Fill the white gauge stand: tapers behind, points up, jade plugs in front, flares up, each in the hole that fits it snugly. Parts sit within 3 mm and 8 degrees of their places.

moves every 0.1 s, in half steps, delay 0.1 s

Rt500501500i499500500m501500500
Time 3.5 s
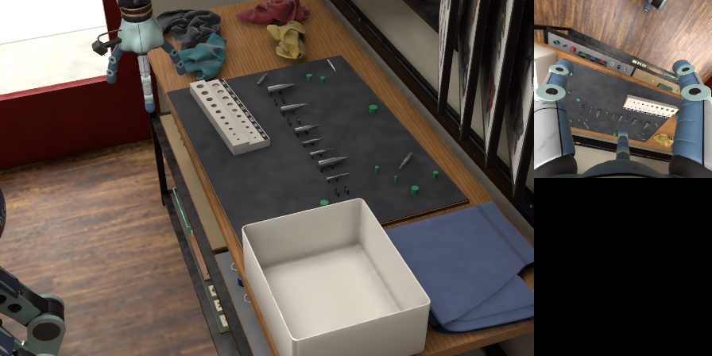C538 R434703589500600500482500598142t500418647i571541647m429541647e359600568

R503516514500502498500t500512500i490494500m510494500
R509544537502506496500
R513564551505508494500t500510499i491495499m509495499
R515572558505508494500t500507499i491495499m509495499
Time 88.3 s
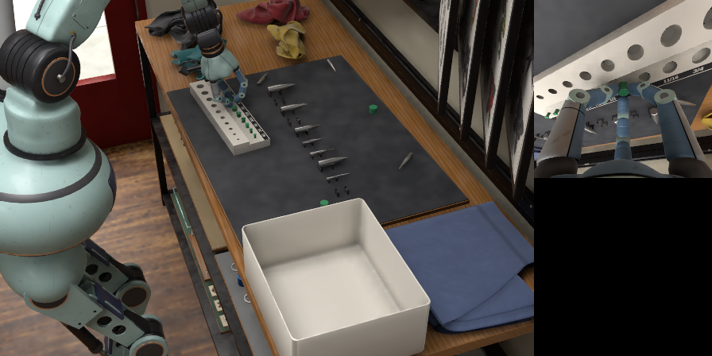C538 R468770679524597506550483585013t500485646i514508646m489506645e433632641

hold
hold
hold
Ri499498499
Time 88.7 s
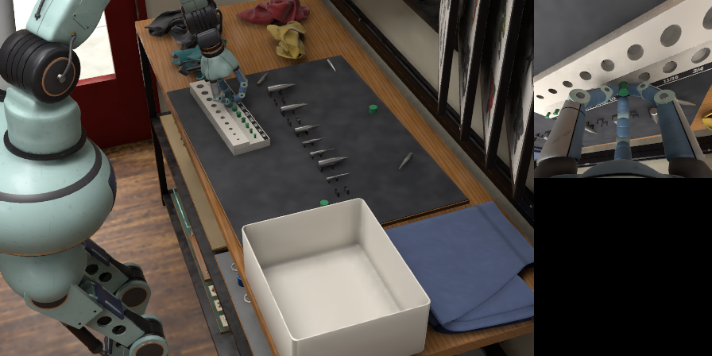C538 R468770679524597505550483585013t500485646i513508647m489506645e433632641

Rt500501500i500499500
Rt500498500i502501500m498501500
Rt500495500i504502500m496502500
hold
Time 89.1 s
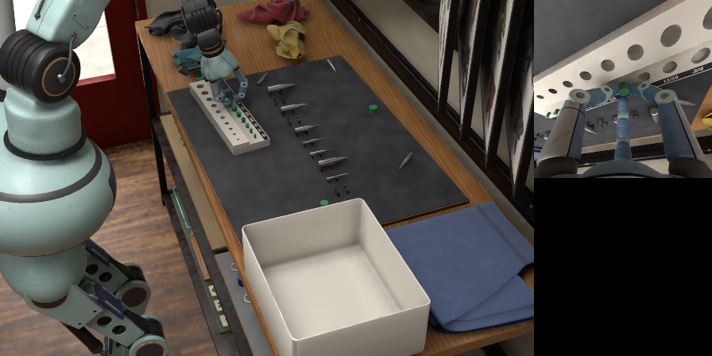C538 R468770679524597505550483585016t500484646i515510647m488507645e433632641

Rm497502500
R501500498t500497501
Rt500497501
Rt500497501
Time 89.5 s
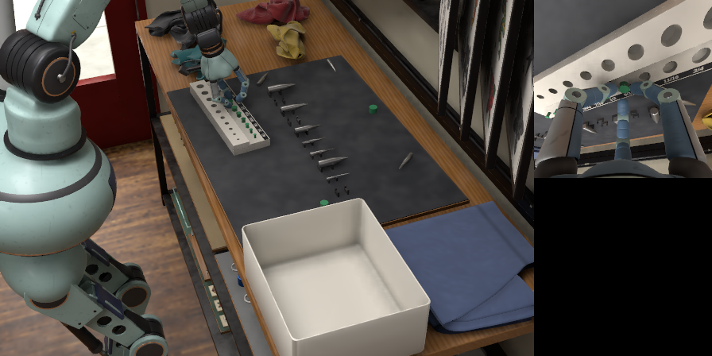C538 R468770678524597505550483585022t500481646i517511647m485509645e433632641

Rt500497501
Rt500497501
Rt500497501
hold
R502494499t500494501i502501500m497502501
R504482493t500493501m496502501
R513472477t500497500i502501500m496502501
R528472452499500502500t500501500
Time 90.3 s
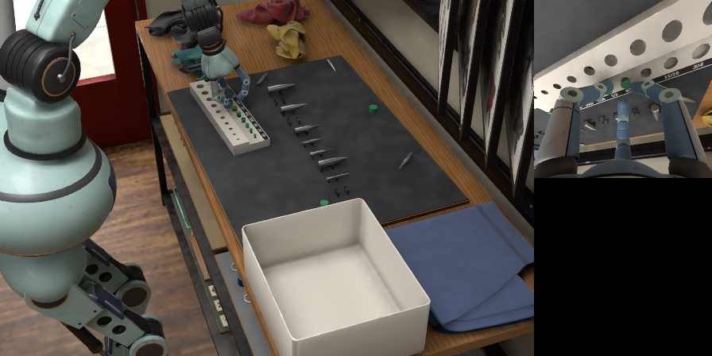C538 R470767676524597506550483585030t500475647i519512647m482511646e433629638

R540476430i501500500m498501501
R550480416499500502500t500502500
R554484407497500503500
R555488405
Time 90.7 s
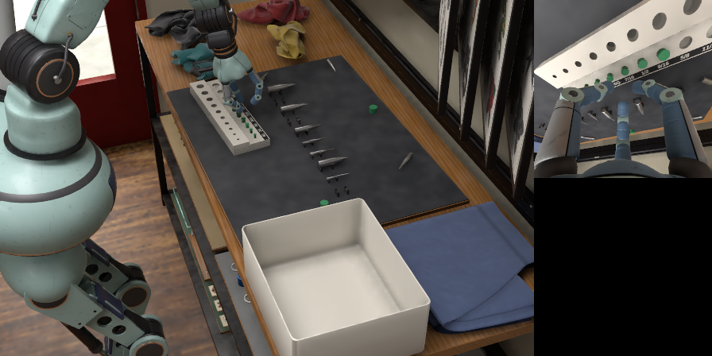C538 R482762656522598505550485585030t500477647i520512647m480512647e438624626

R556492403497502503500
R555494405
R557494404497500503500
R557496404
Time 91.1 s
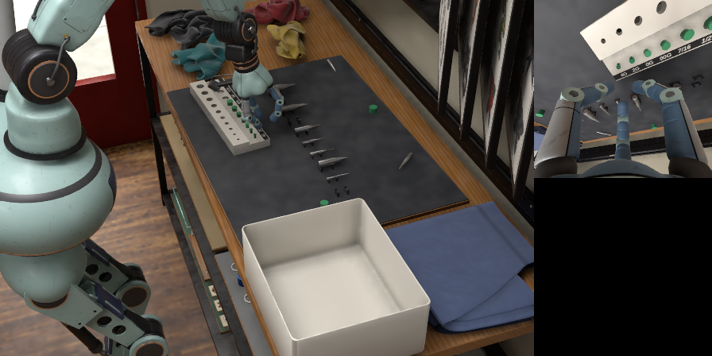C538 R492761637520598503551487585030t500477647i520512647m480512647e444623615

R556500403498500501500
R555502405497500503500
R555502405
R556506401498500501500
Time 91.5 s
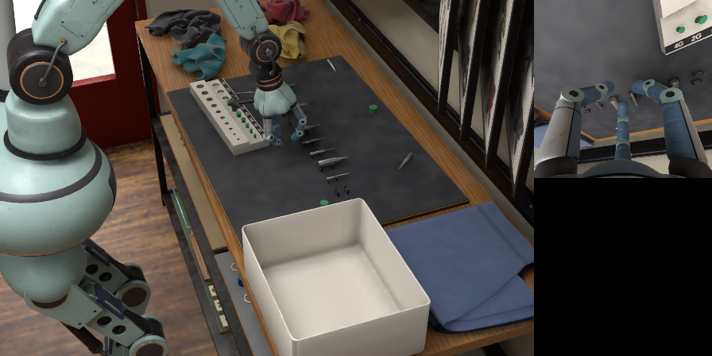C538 R505761616517598503552489585030t500477647i520512647m480512647e450625603

R556508403498500501500
R553510405497500503500
R552512408
R551516412498500501500
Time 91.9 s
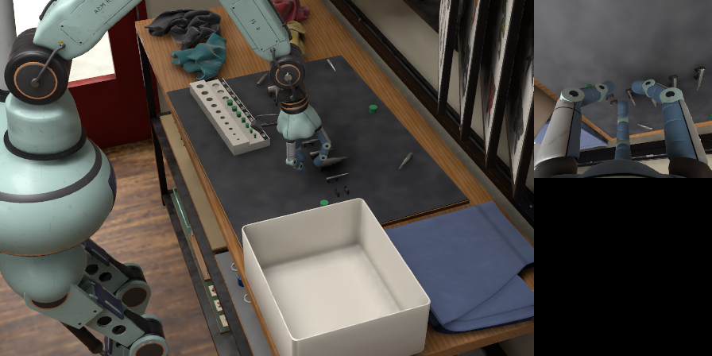C538 R518764593515599501552491585030t500477647i520512647m480512647e457630592

R546518421498500501500
R536518437498502501500
R524514457
R512512480498500499500
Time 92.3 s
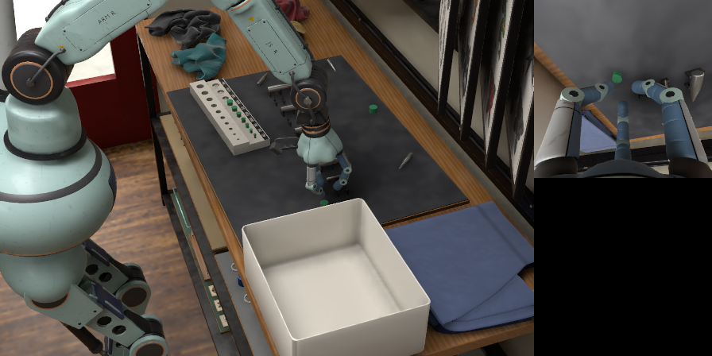C538 R525767580514599500552492585030t500477647i520512647m480512647e462637585

R503508497
hold
hold
hold
hold
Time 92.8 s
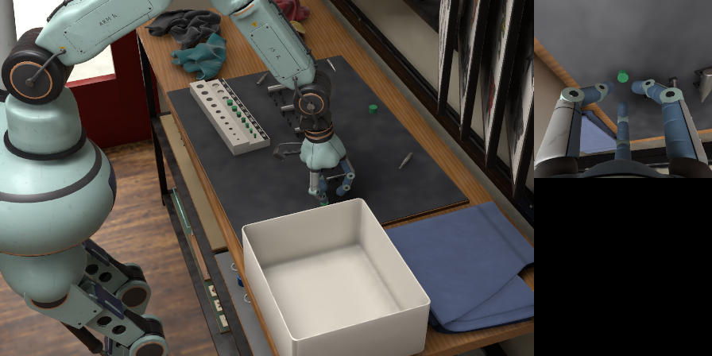C538 R525768580514599500552493585030t500477647i520512647m480512647e462638585

hold
R500514500
R498530499
R498532499
R499528502
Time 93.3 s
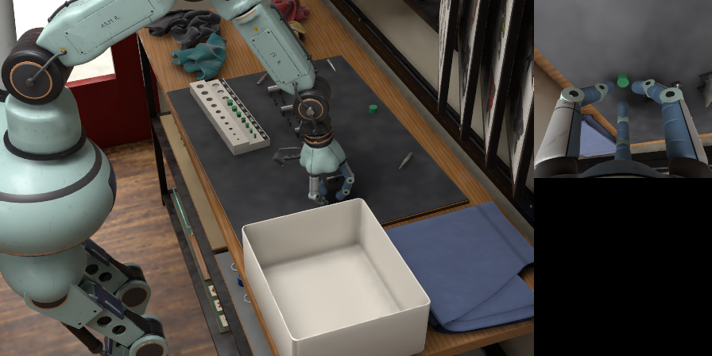C538 R525773580514599500552493585030t500477647i520512647m480512647e464641585

R499518502
R500510500
hold
R500502500
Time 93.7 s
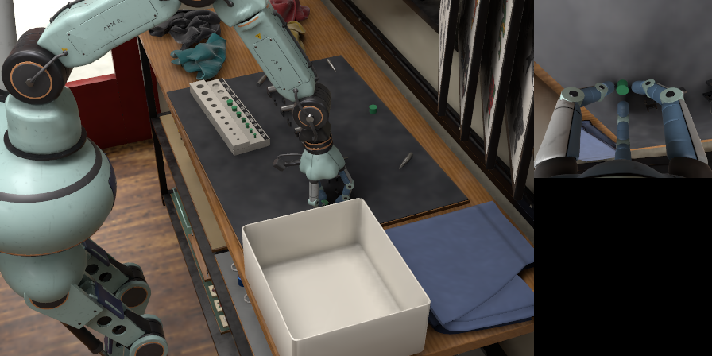C538 R525776581514599500552493585030t500477647i520512647m480512647e465643585

Rt500505500i495497500m504497500
hold
Rt500505500i495497500m505497500
Rt500502499i498498499m502499499
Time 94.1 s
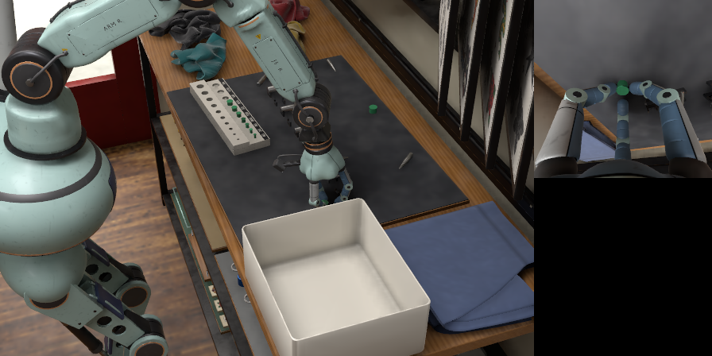C538 R525776581514599500552493585021t500482647i516509647m484509647e465643585

Rt500503499i496497498m504498498
Rt500503499
hold
hold
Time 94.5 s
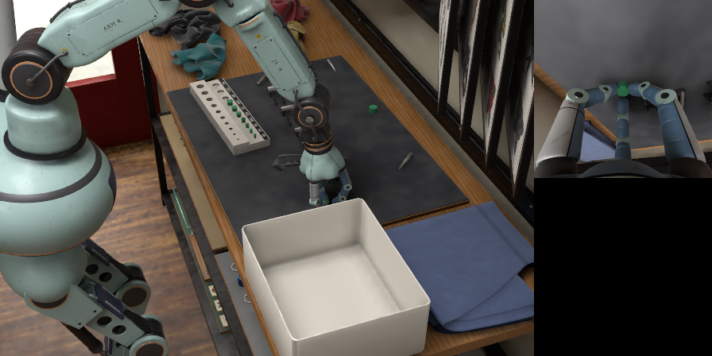C538 R525776581514599500552493585016t500483646i514509646m487507645e465643585

R496482507
R488464520
R476454541
R467450561
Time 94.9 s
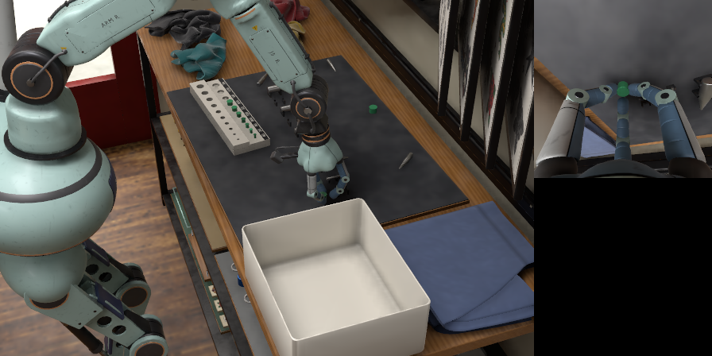C538 R521768587514599500552493585016t500483646i514509646m488507645e462637588

R459452576
R452458584
R448462592
R449468594
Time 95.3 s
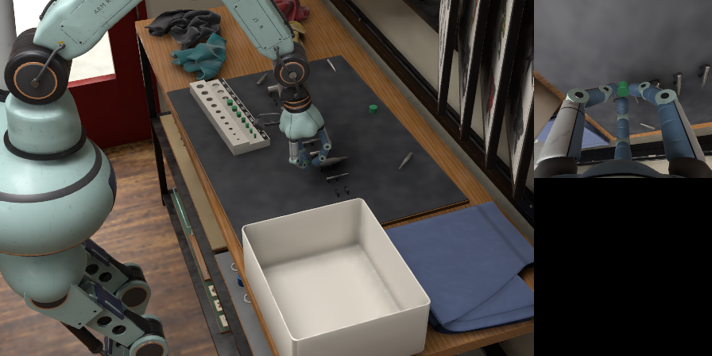C538 R511758606515599500552493585016t500483646i514509646m488507645e453627597

R449474596
R447478595
R444484597502498501500
R446488597
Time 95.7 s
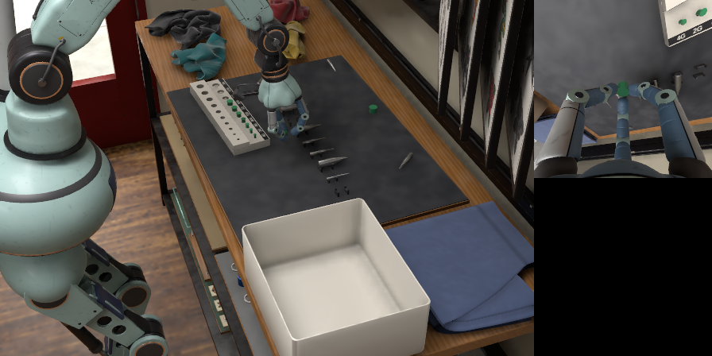C538 R500754625515599500552492585016t500483646i514509646m488507645e444621607

R449492596
R446496597
R444502597
R446506597
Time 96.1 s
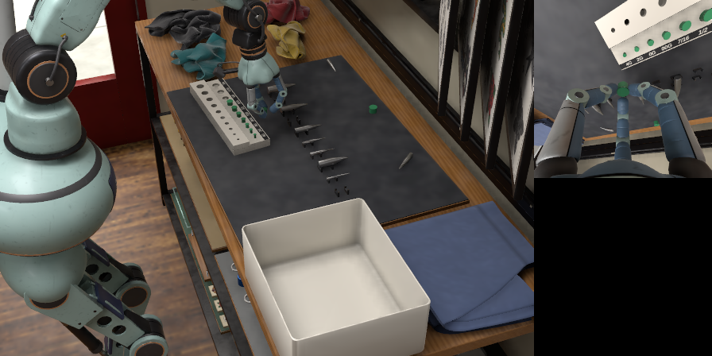C538 R488753645515599500551492585016t500483646i514509646m488507645e438620617

R446512597t500503499i499497499
R446516597500498500500
R447522595
R447528593
